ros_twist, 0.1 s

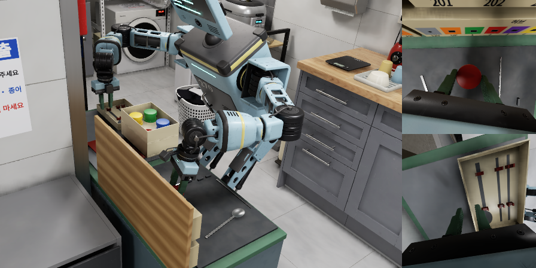R 505 -257 83, 0 0 -100, -100 0 0, 28. L 582 422 99, 22 -5 -97, -25 -97 0, 54. Base. Camera 1186 1276 903, -54 -68 -49, -80 59 8

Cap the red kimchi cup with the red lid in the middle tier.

right_twist: {linear: {x: 0.000, y: 0.000, z: 0.000}, angular: {x: 0.00, y: 0.00, z: 0.00}}
right_gripper: {position: 0.028}
left_twist: {linear: {x: -0.075, y: -0.248, z: 0.078}, angular: {x: 0.00, y: 0.00, z: 0.00}}
left_gripper: {position: 0.044}
cmd_vel: {linear: {x: 0.000, y: 0.000}, angular: {z: 0.00}}
